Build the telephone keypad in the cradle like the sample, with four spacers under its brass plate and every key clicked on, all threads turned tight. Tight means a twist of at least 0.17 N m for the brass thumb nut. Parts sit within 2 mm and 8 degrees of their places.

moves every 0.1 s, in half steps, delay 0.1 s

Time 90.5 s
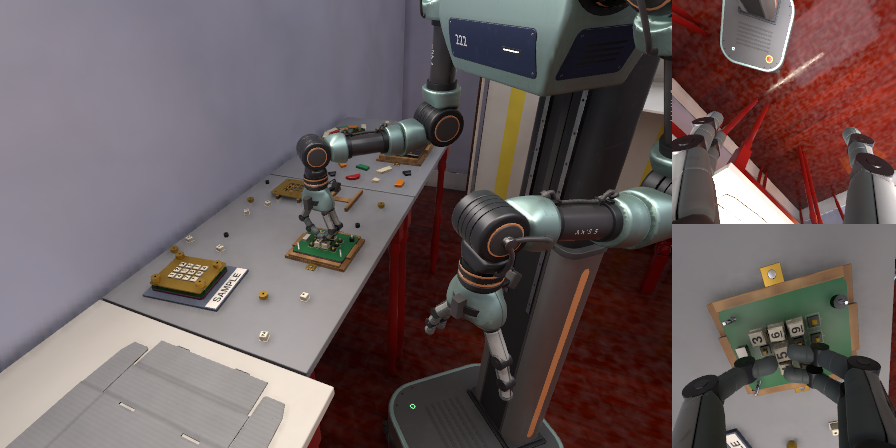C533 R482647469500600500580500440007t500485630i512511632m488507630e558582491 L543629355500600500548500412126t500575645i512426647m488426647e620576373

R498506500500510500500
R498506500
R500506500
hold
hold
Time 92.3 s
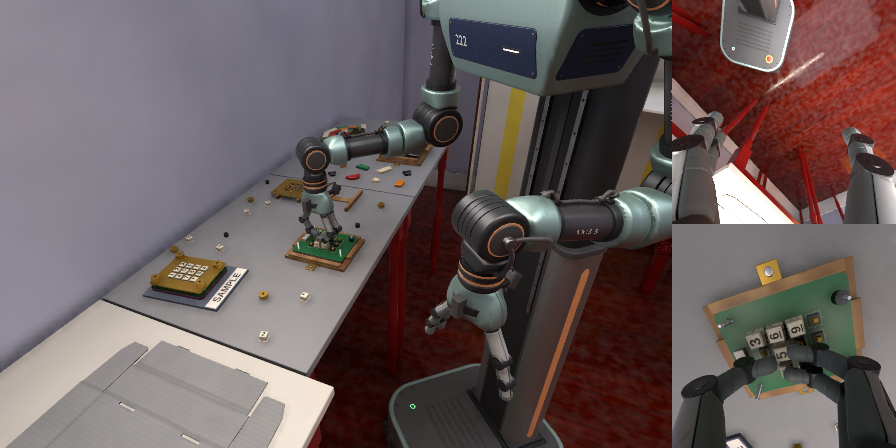C533 R481648468500600500577500437008t500484630i512511632m488507629e557582490 L543629355500600500548500412126t500575645i512426647m488426647e620576373

R502498500t500492500i500509500m500511501
R502490500t500495500i500508499m500512501
R502482500
R502468500
R502456500
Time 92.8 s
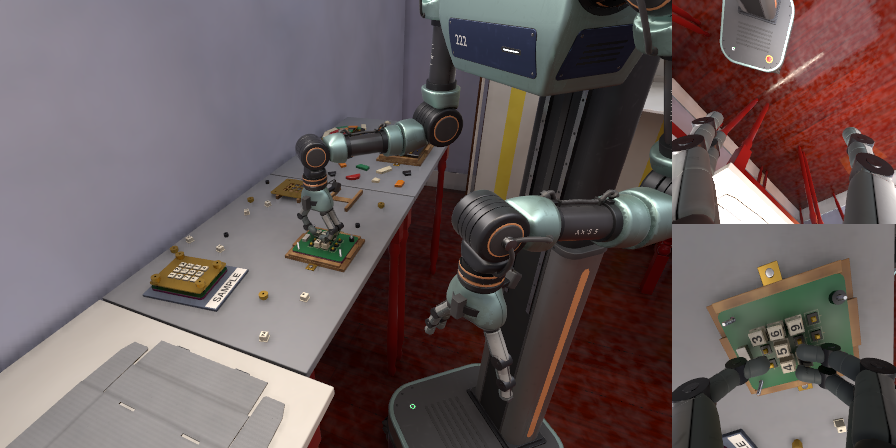C533 R482646468500600500577500437026t500477630i512520631m488519630e557582490 L543629355500600500548500412126t500575645i512426647m488426647e620576373

R502460500
R502472500
R502486500
hold
hold
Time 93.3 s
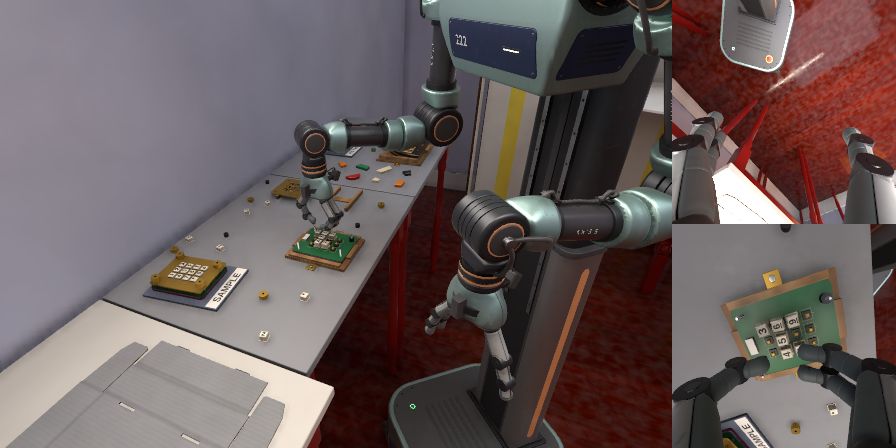C533 R482638468500600500577500437027t500477630i512521631m488521630e558582491 L543629355500600500548500412126t500575645i512426647m488426647e620576373

B500500501
B502498507
B504493520
R500498500 B507487535
B510482548
R497502503498500500500 B513479557
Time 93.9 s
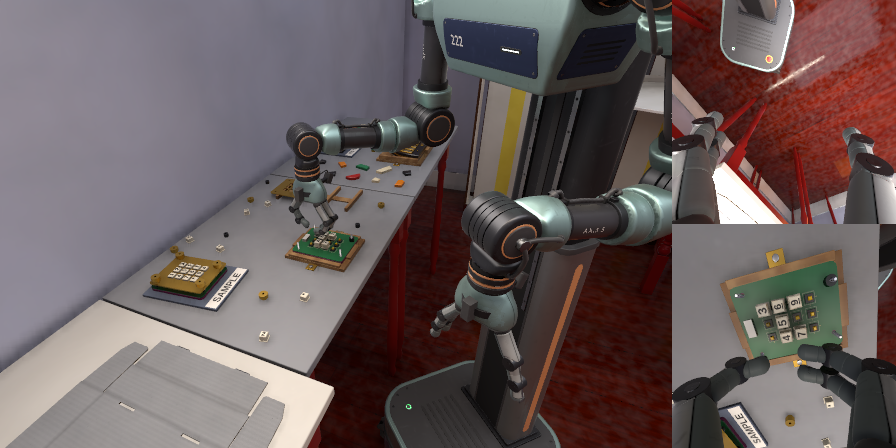C533 R475638461500600501583500445027t500477630i512521631m488521630e548582491 L547629354500600500556500417126t500575645i512426647m488426647e622576381

R497502503 B515477564
B516476570
B515475571
B515475571
B515477567
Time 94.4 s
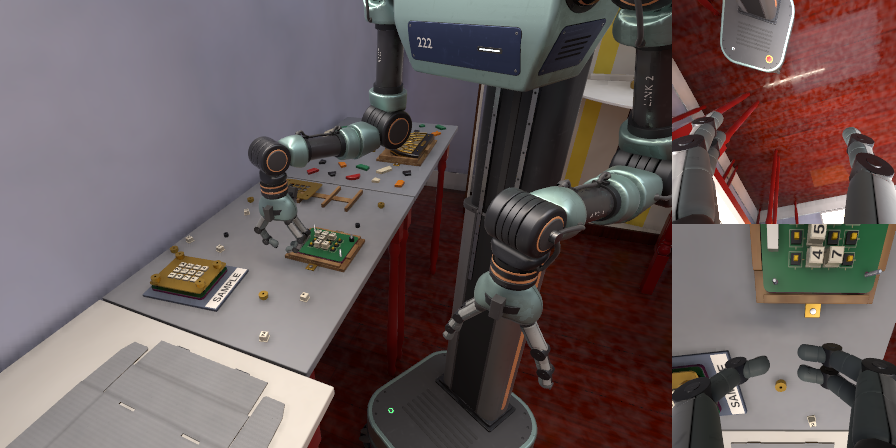C533 R458638440500600500595500468027t500477630i512521631m488521630e521582489 L556629356500600500576500435126t500575645i512426647m488426647e622576401

B513480560
B510483548
B508487537
B505492523
B502497510
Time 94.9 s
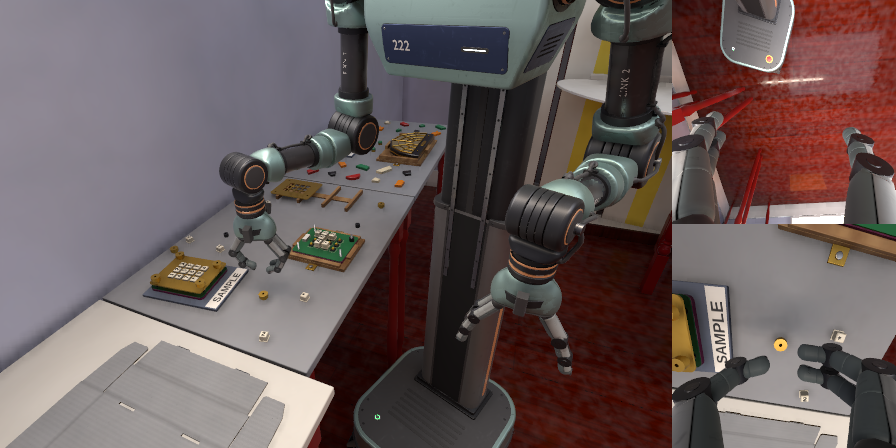C533 R451639425500600500599500484027t500477630i512521631m488521630e506582483 L561629358500600500585500448126t500575645i512426647m488426647e619576412

hold
hold
hold
hold
hold
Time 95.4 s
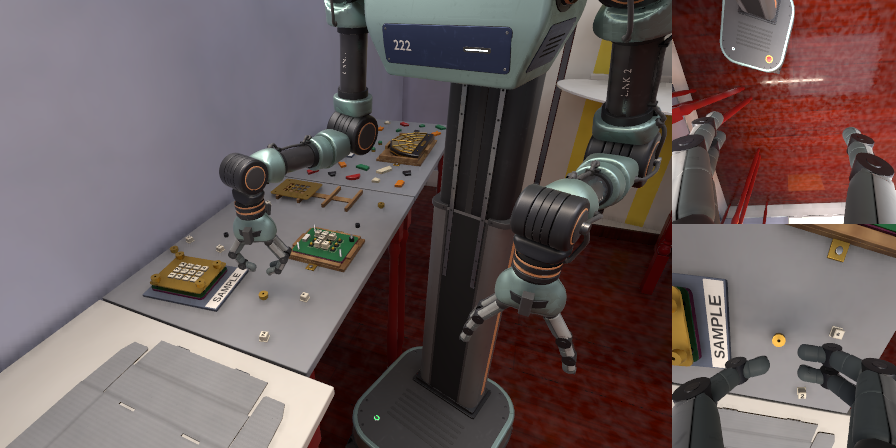C533 R452638424500600500599500485027t500477630i512521631m488521630e505582483 L563629358500600500586500449126t500575645i512426647m488426647e619576413

R490500516t500495500i500505500m500506501
R481502537
R467506564m500505500
R454508586
R445510600i500501500
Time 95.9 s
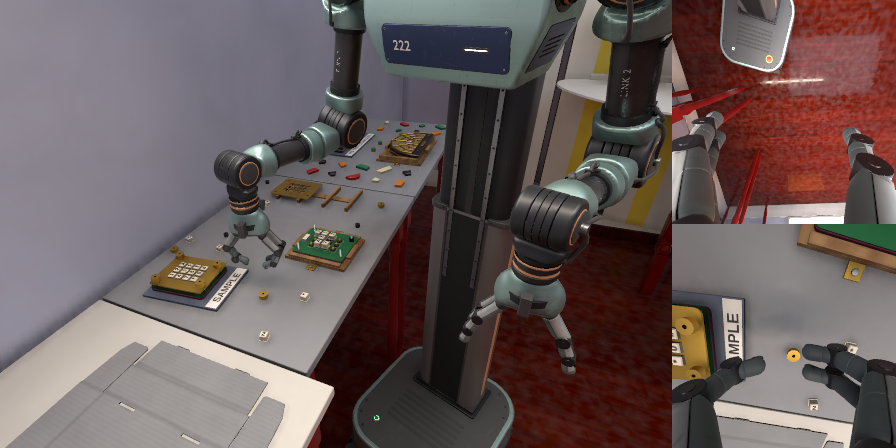C533 R444640437500600500599500485036t500473630i512526631m488526631e495579498 L562629358500600500586500449126t500575645i512426647m488426647e619576413

R442510604
R441510606
R442508604
R441504606
R441502606
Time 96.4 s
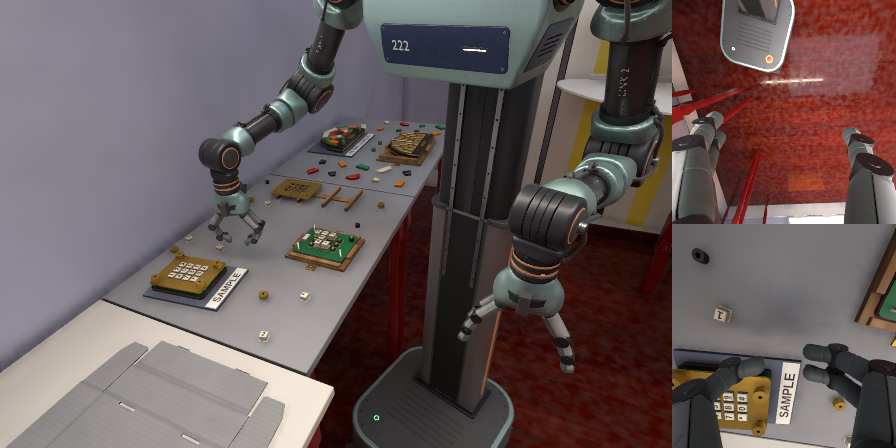C533 R429642463500600500599500485037t500472630i512526631m488526630e480565519 L562629358500600500586500449126t500575645i512426647m488426647e619576413

R445504598
R446506592
R455510582
R465516564
R479518540
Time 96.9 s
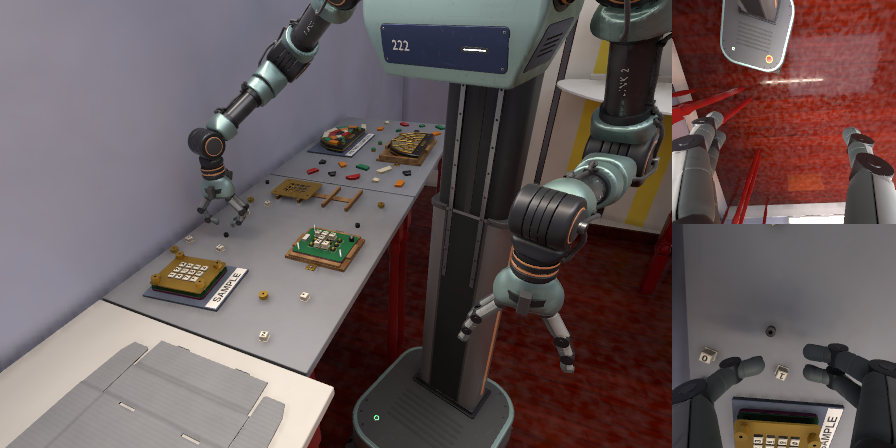C533 R414645488501600500599499485037t500472630i512526631m488526630e468546531 L562629358500600500586500449126t500575645i512426647m488426647e619576413

R489516520
R499512506
R502508500
hold
hold
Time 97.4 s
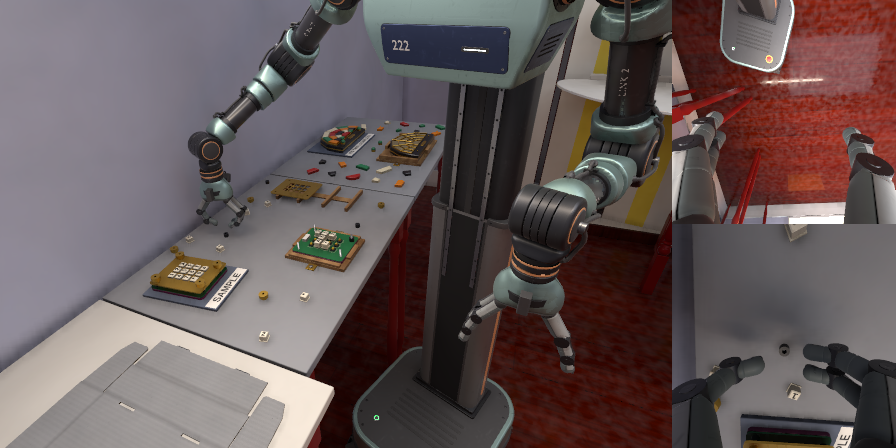C533 R412649492500600500599500485037t500472630i512526631m488526630e468548530 L562629358500600500586500449126t500575645i512426647m488426647e619576413

hold
R502498500
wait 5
R504496499
hold
R502498498
hold
hold
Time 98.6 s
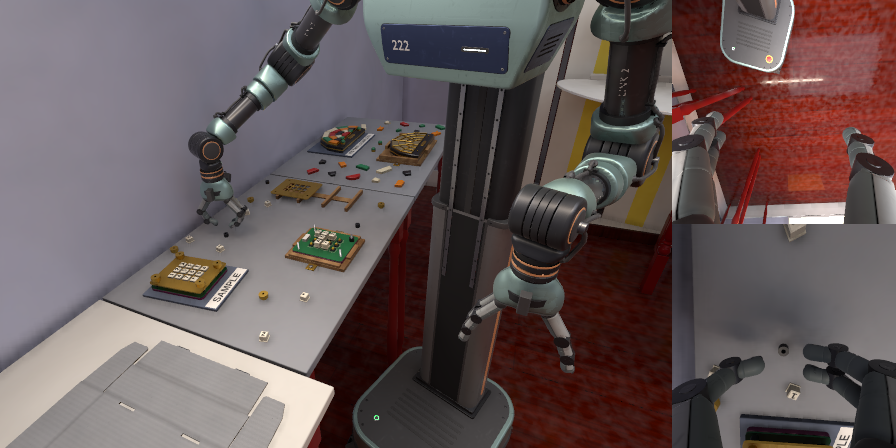C533 R412649492500600500599500485037t500472630i512526631m488526630e468548530 L562629358500600500586500449126t500575645i512426647m488426647e619576413

hold
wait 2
R501502496t500506499i500495500m500495500
R499508494
R499516496i500495500
R500522498t500503500i500495500m500495500
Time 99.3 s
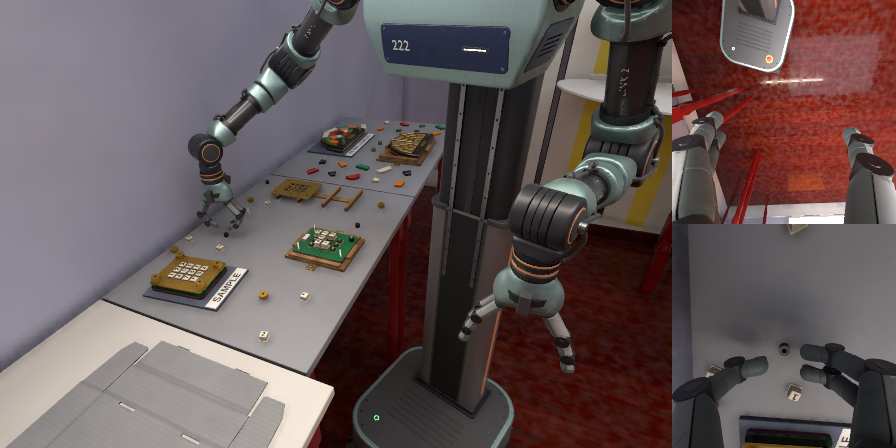C533 R412651492500600500599500485029t500477629i512523631m488523630e469550528 L562629358500600500586500449126t500575645i512426647m488426647e619576413

R500524498i500495500m500495500
R502524498t500502500i500495500m500495500
R502518500t500503500i500495500m500495500
R502512500t500504500i500495500m500495500
Rt500504500i500495500m500495500
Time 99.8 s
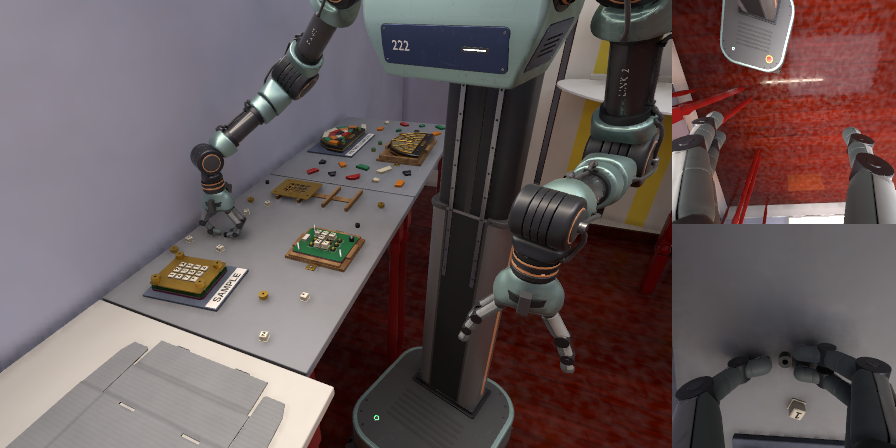C533 R411657491500600500599500485018t500481630i512515631m488515630e471557523 L562629358500600500586500449126t500575645i512426647m488426647e619576413

Rt500504500i500495500m500495500
Rt500504500i500495500m500495500
Rt500504500i500495500m500495500
Rt500504500i500495500m500495500
Rt500504500i500495500m500495500
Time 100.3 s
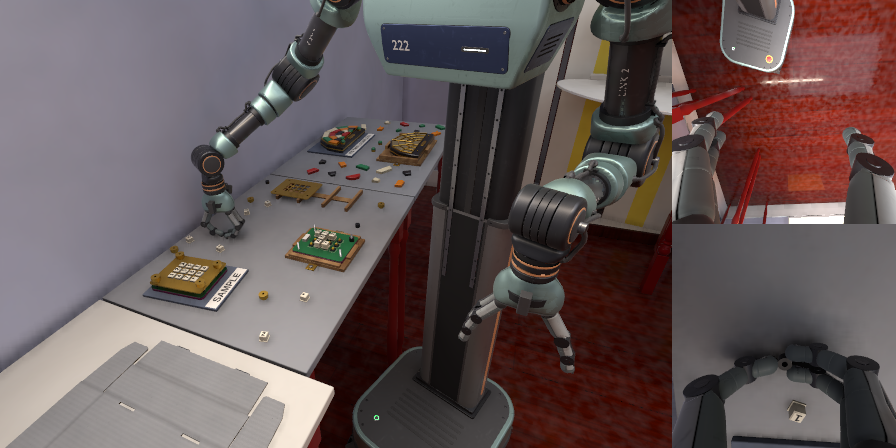C533 R412657491500600500599500485006t500486630i512509631m488509631e471557523 L562629358500600500586500449126t500575645i512426647m488426647e619576413

Rt500500499i500499499m500500499
Rt500502498i500499498m500499499
Rt500503497i500498498m500499498
Rt500504498m500497499
Ri500497499
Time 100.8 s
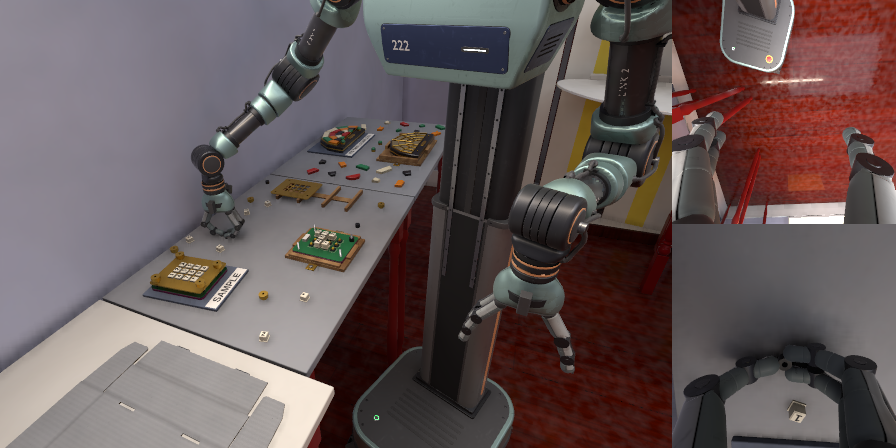C533 R412657491500600500599500485004t500487629i512508630m488508630e471557523 L562629358500600500586500449126t500575645i512426647m488426647e619576413

hold
hold
R502488498
R502474498
R507458497
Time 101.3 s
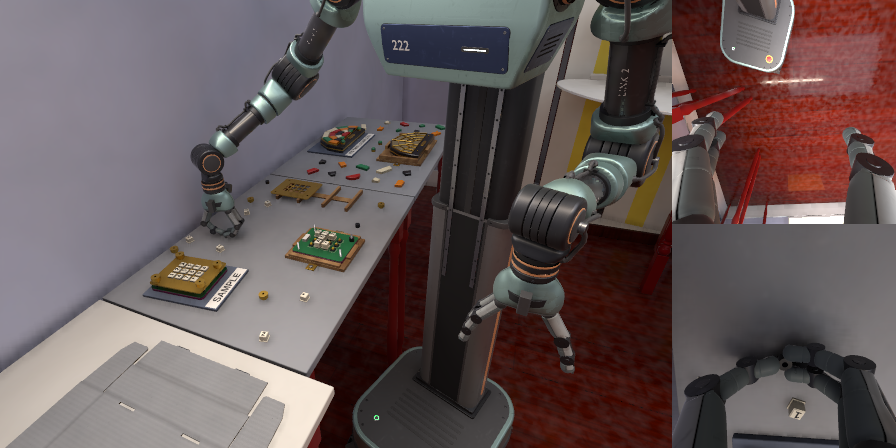C533 R412656491500600500599500485003t500487629i512507630m488508631e471556524 L562629358500600500586500449126t500575645i512426647m488426647e619576413

R513446495500504500500
R539446482500510500500
R564456469500514500500
R592470455500520500500
R608482446500526500500
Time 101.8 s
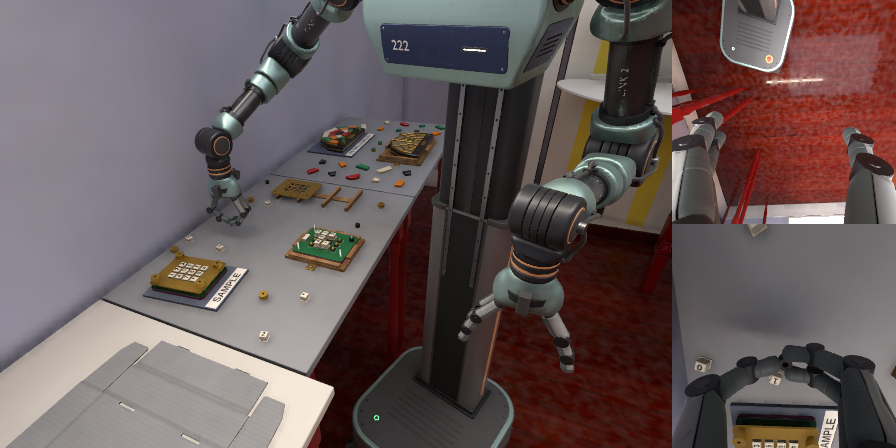C533 R422644486500600500597500477003t500488629i512507630m488508631e469544533 L562629358500600500586500449126t500575645i512426647m488426647e619576413

R615492444498528500500m500496498
R613496445498528498500
R608496446500528498500
R604496448500526500500
R590498457500522500500
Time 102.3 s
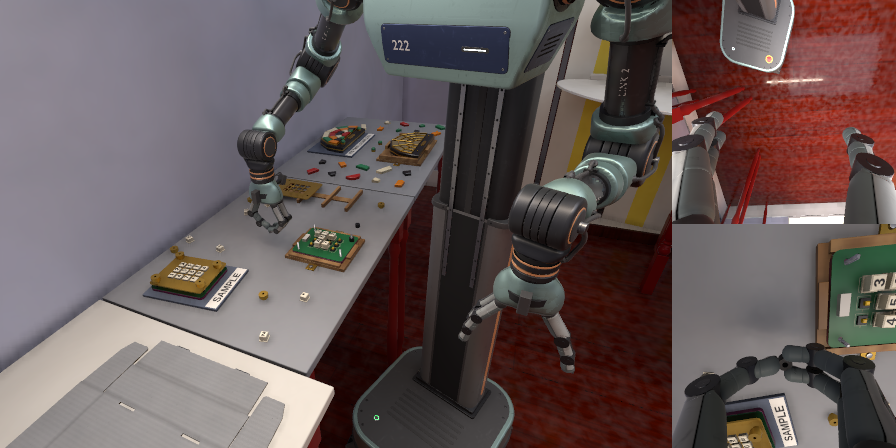C533 R452642471500600500588500452002t500488629i512507630m488507630e485552536 L562629358500600500586500449126t500575645i512426647m488426647e619576413

R571500465500516498500
R551504475500510498500
R526510485500506500500
R510512494
R502508498
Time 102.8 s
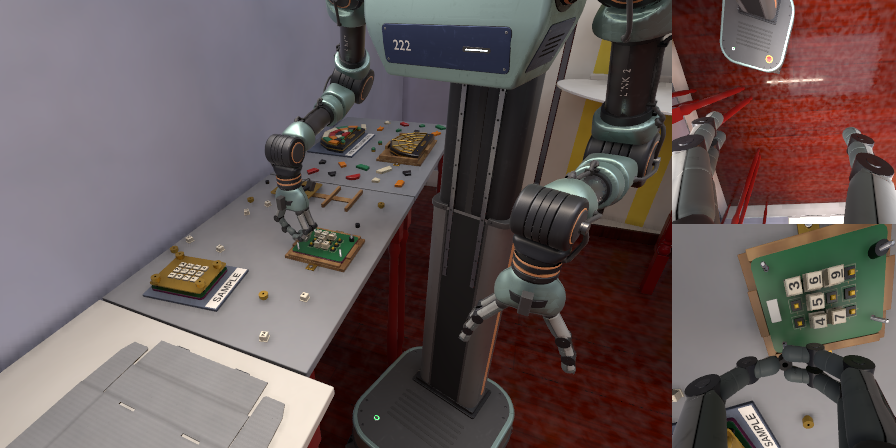C533 R467644464500600500582500442002t500488629i512507630m488507630e507563529 L562629358500600500586500449126t500575645i512426647m488426647e619576413

R500504500
hold
hold
hold
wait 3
R500500502
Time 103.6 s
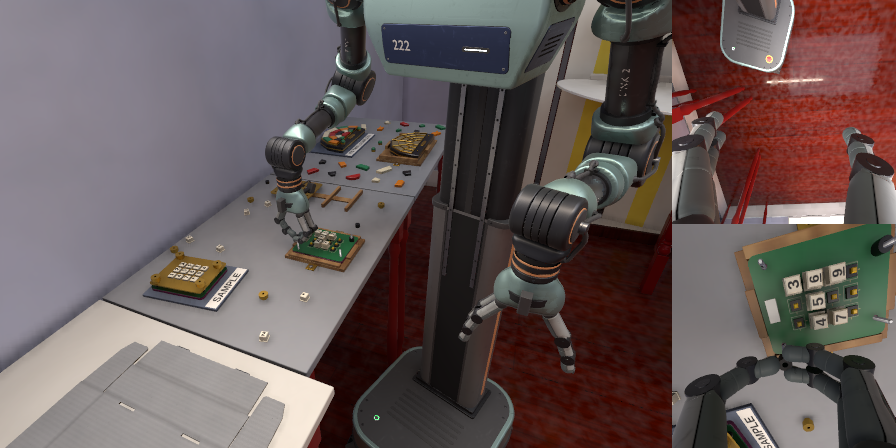C533 R467645464500600500582500442002t500488629i512507630m488507630e508564528 L562629358500600500586500449126t500575645i512426647m488426647e619576413

hold
hold
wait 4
R502502500
R502506500
R502510500
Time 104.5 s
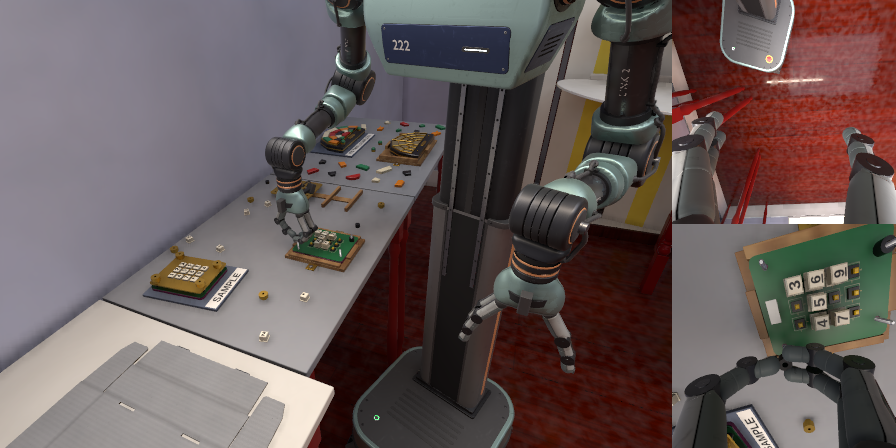C533 R467645464500600500582500442002t500488629i512507630m488507630e508564528 L562629358500600500586500449126t500575645i512426647m488426647e619576413

R502512500
R502516500
R500520500
R500522500
R500520500t500502500m500496497
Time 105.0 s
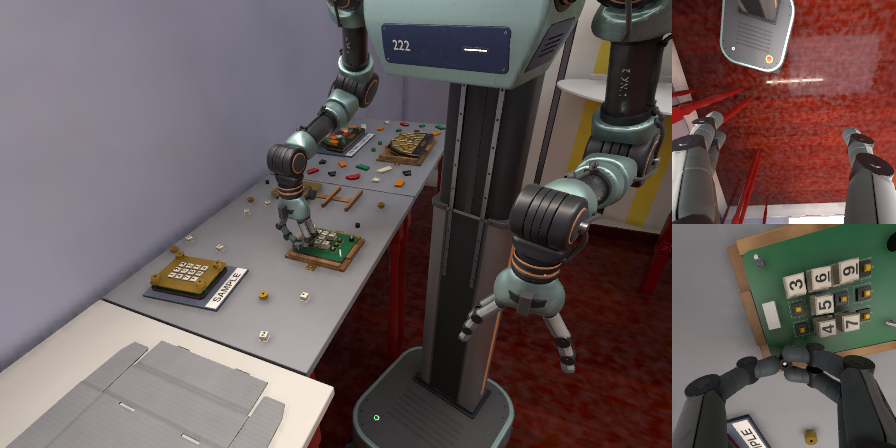C533 R467650464500600500582500442002t500488629i512507630m488507630e510565526 L562629358500600500586500449126t500575645i512426647m488426647e619576413

R500512500
hold
hold
Ri500499500m500497498
R502498500500498500500t500501500m500499500
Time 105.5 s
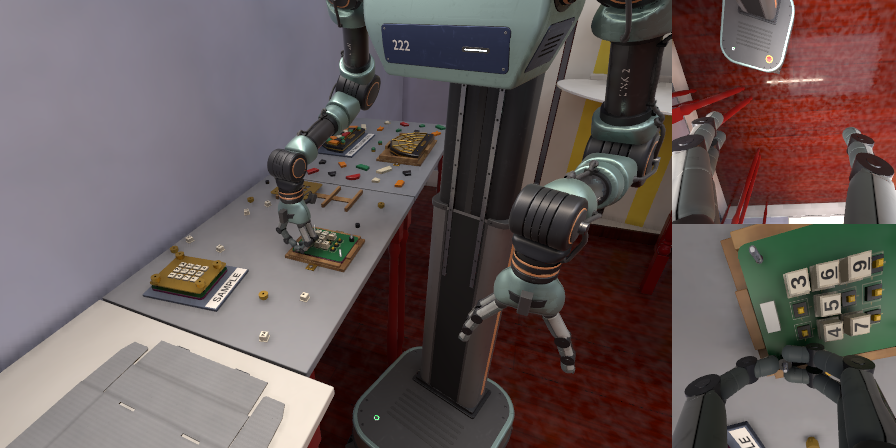C533 R467652464500600500582500442003t500487630i512506630m488507630e511566524 L562629358500600500586500449126t500575645i512426647m488426647e619576413

Rt500499500i500501500m500501500
R500498500500502500500t500498500i500502500m500502500
Rt500496500i500504500m500504500
Rt500495500i500505500m500505500
Rt500489499i500515500m500515500
